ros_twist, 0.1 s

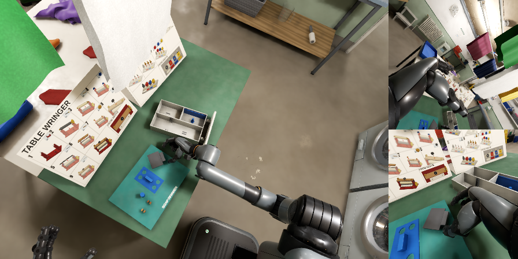R 520 -347 42, 48 48 -73, 61 -79 -11, 38, tips 17 9 123, 27 84 125, 6 44 75, -13 40 66. L 602 36 415, -2 -100 4, -99 2 11, 96, tips 17 13 122, 29 -106 124, 6 -107 125, -18 -107 121. Camera 415 -87 1000, 4 -40 -92, -93 -35 12

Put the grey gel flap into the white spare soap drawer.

right_twist: {linear: {x: 0.030, y: 0.041, z: -0.058}, angular: {x: 0.00, y: 0.00, z: 0.00}}
right_gripper: {position: 0.035}
right_thumb: {thumb_x: 0.000, thumb_y: 0.028, thumb_z: 0.000}
right_index: {index_x: 0.000, index_y: -0.026, index_z: 0.000}
right_middle: {middle_x: 0.000, middle_y: 0.000, middle_z: 0.000}
right_ring: {ring_x: 0.000, ring_y: 0.000, ring_z: 0.000}
left_twist: {linear: {x: 0.000, y: 0.000, z: 0.000}, angular: {x: 0.00, y: 0.00, z: 0.00}}
left_gripper: {position: 0.096}
left_thumb: {thumb_x: 0.000, thumb_y: 0.000, thumb_z: 0.000}
left_index: {index_x: 0.000, index_y: 0.000, index_z: 0.000}
left_middle: {middle_x: 0.000, middle_y: 0.000, middle_z: 0.000}
left_ring: {ring_x: 0.000, ring_y: 0.000, ring_z: 0.000}
